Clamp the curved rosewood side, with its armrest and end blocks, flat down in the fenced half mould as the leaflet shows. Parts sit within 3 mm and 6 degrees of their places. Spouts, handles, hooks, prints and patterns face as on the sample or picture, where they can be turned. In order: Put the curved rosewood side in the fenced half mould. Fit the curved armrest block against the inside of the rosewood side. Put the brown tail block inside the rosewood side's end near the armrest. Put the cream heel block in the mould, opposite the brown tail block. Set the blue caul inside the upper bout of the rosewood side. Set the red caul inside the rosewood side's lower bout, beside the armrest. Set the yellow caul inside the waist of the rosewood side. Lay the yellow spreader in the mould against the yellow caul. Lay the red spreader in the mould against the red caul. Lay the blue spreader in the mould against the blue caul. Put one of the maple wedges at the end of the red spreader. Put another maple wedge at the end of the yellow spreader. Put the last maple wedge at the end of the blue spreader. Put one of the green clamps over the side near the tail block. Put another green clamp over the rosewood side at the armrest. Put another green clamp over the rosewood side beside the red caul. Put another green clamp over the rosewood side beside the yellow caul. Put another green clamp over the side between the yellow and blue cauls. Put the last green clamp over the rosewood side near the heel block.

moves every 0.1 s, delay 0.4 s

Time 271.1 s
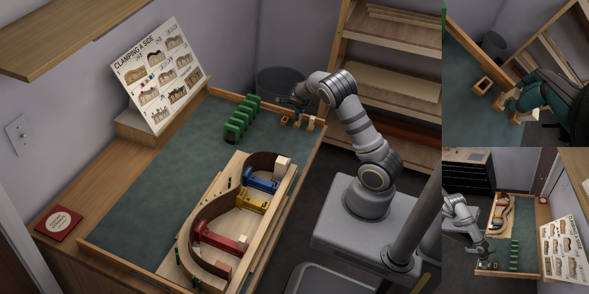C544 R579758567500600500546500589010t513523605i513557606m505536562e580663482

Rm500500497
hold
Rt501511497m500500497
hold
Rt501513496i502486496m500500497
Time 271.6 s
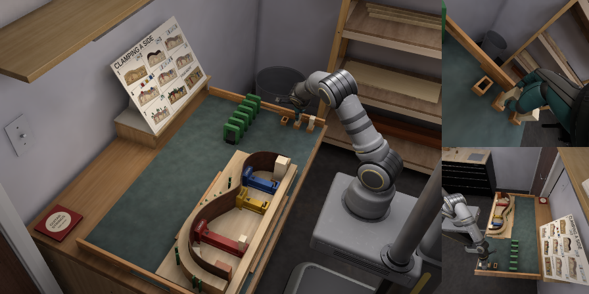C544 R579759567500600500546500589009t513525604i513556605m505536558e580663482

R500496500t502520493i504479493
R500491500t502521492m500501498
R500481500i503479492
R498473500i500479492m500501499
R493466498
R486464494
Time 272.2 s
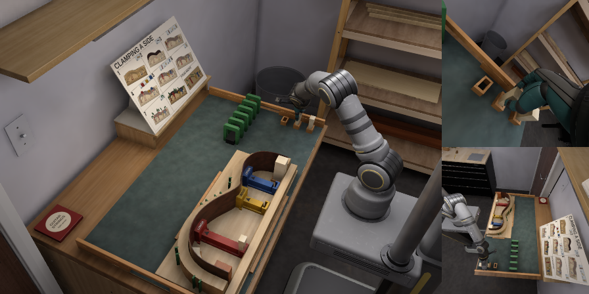C544 R579758567500600500546500589008t513525604i515555605m505537554e581663481

R473467487
R460471480
R449477473
R444482467
R444485462
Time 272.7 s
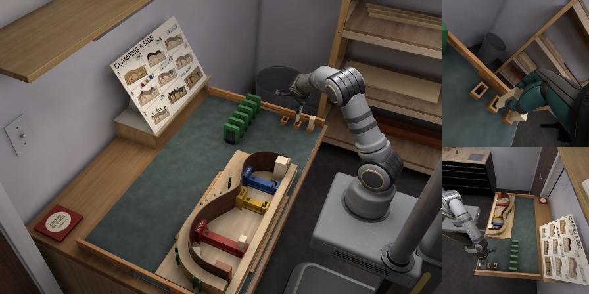C544 R577747566500600500546500589009t512525604i512555605m505538553e585657476

R445485458e495496482
R448485455500499500500
R451485452
R456485448
R460485445
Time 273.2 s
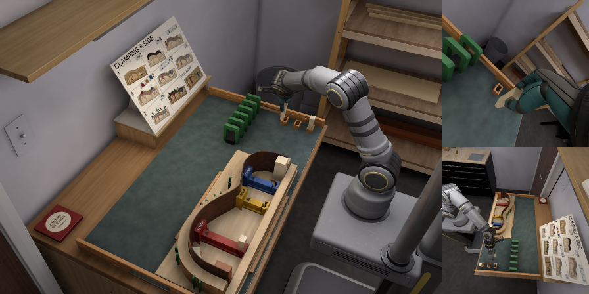C544 R556738554500600500546500589009t512525604i512555605m505538553e582655468

R465485441
R470485439
R476485437
R481485435
R487486433499500499500
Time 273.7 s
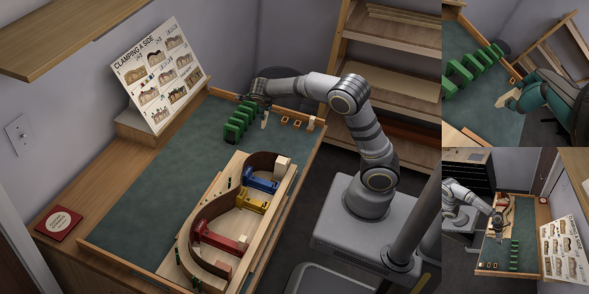C544 R537732533500600501545499589009t512525604i512555605m505538553e582653460

R492488432
R498491431
R502494431
R506498431
R509503432
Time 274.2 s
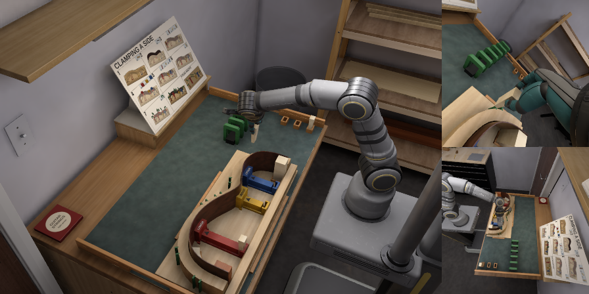C544 R528726506500600501545500589009t512525604i512555605m505538553e586650452

R512510433499499500500
R514517437
R514526446
R513533457
R509536471
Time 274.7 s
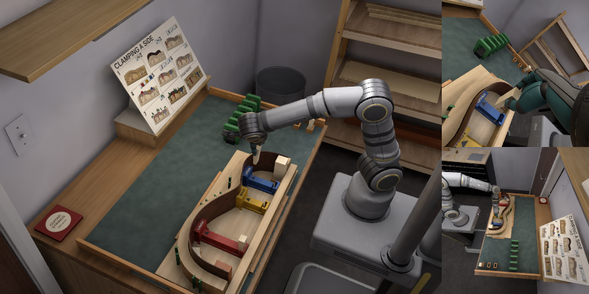C544 R529724478500600500545500589009t512525604i512555605m505538553e593647447

R506535483
R503527492
R501519498
R500510500
hold
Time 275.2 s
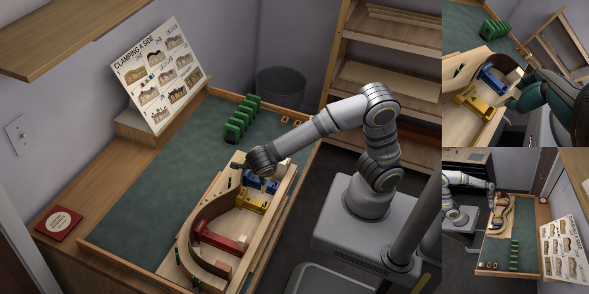C544 R534736458500600500544500590009t512525604i512555605m505538553e591648443

hold
R500500501
hold
hold
hold
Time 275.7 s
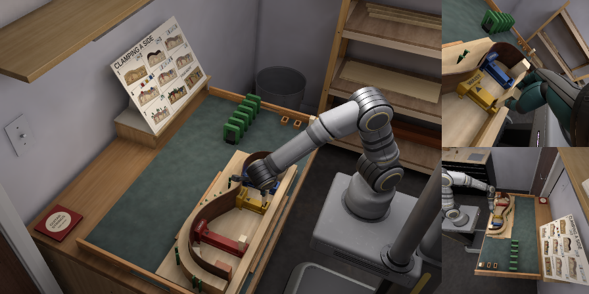C544 R535743456500600500544500590009t512525604i512555605m505538553e588649442

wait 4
R500500502
hold
hold
R502501504496500502500
R503504507492500504500
R503506509488500506500
R503507508487500507500
R502506506
R502505504
R502504504
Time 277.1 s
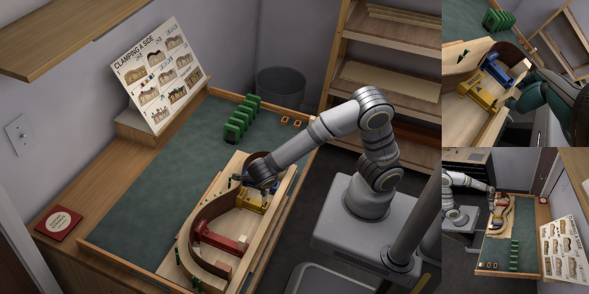C544 R535744458498600495544506589009t512525604i512555605m505538553e590648444

hold
R500502500505500497500
R498501496510500495500
R497502493514500493500
R496503493513500493500
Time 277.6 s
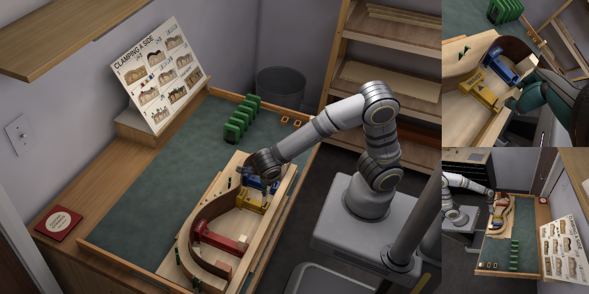C544 R536746459492599485544517588009t512525604i512555605m505538553e593647445

R497504495510500495500
R499506497
R500506499
R500507500
hold
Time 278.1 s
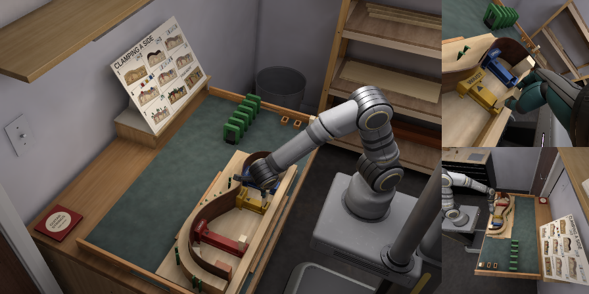C544 R535747458500600499544501590009t513525604i512555605m505538553e586650441

R500505501
hold
hold
R501508500t503529487i506469485
R500513500t504534484i507465481
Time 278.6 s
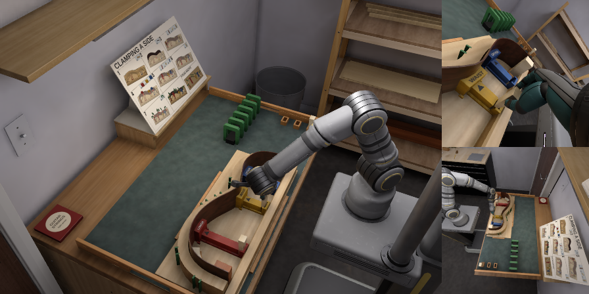C544 R535748457501600502544497590008t513525604i512556605m505538553e585651440

R500516500t504535483i507464480
R500517500
R500517500t505535482
R500516500499499500500
R500513501
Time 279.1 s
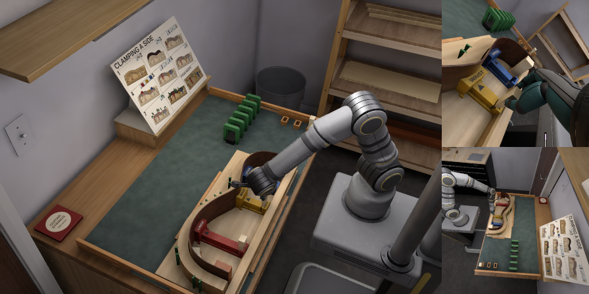C544 R535749457501600503544497590008t513526604i513555605m505538553e584652440

R500511501
hold
hold
hold
hold
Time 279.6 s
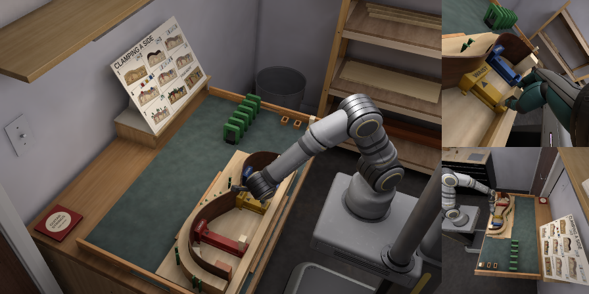C544 R535753457501600502544498590008t512526604i513555605m505538553e582653439

hold
R500508501
R500509501499501499500
R500509501499502499500
R500509501
R500508501500501500500
hold
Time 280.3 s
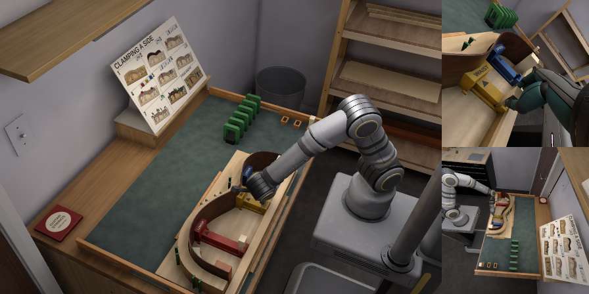C544 R535753457501600502544498590008t512526604i513555605m505538553e581653439

hold
hold
R500503501t504528487i505472487
R500500502500500500500t501510497i501490497
Rt500499500i501500500
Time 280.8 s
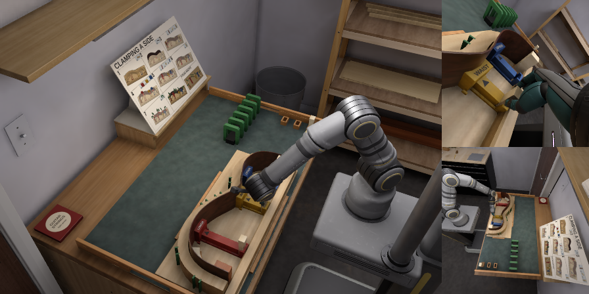C544 R535754457501600503545497589008t512526604i513555605m505538553e581654439

R501500502t500499500i501501500
Rt500499500i500502500
Rt500499500i500502500
Rt501495500i500505500m500500501
Rt501494500i500504500m500499505
Rt501494500i500502500m500500505
Rt500498500m500500505
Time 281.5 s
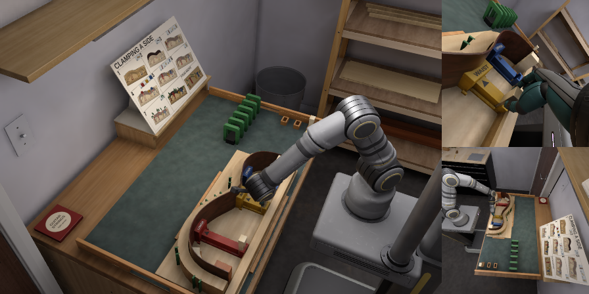C544 R535754457501600503545497589012t512522604i513558605m505538553e581653439

R500496501m500500505
R500491501t500498500i499503500
R500480501m500499503
R500471502
R500461506m500500501
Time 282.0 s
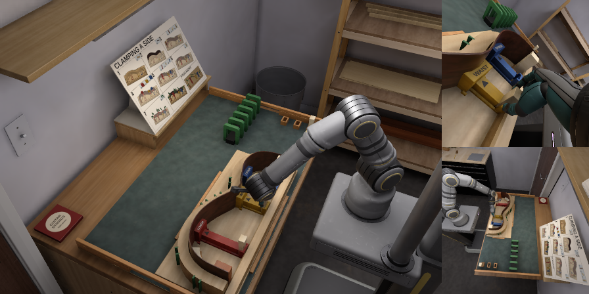C544 R535754457501600503545497589020t513516604i513561605m505537558e581653439

R500457514i500501500
R500459529
R501465544
R503475558
R505484566
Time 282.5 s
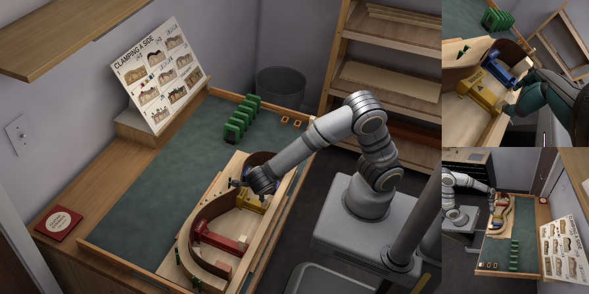C544 R535744458501600503545497589023t512515604i512564605m505536562e588649442

R508494570500500500500
R511500572
R515505571
R519508571500500500500
R523511569
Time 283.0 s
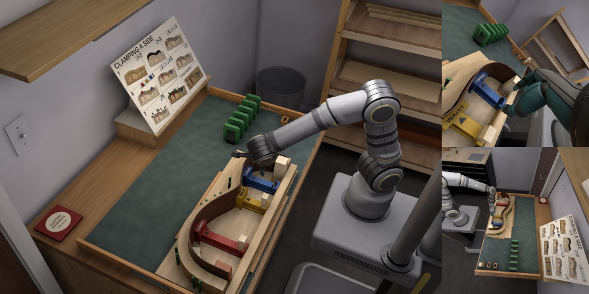C544 R536732477501600502545498589023t512515604i512565605m505537562e594647448

R526512567
R530512565500500501500
R533511564
R537511562
R540511560
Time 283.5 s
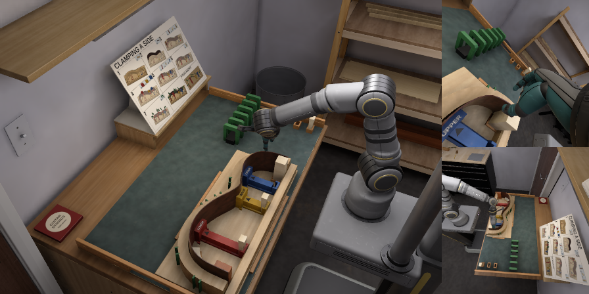C544 R543735506501600501545498589023t512515604i512565605m505537562e593647453

R544512557500500500500
R547512554
R550511551
R552510549
R553510545
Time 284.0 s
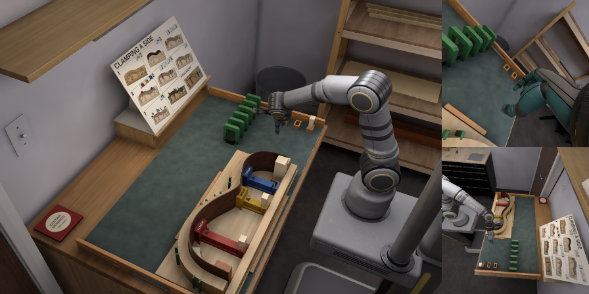C544 R557739532500600501545499589023t512515604i512565605m505537562e591649459

R551510540500500500500
R545508533
R538506527
R527504518
R517503512
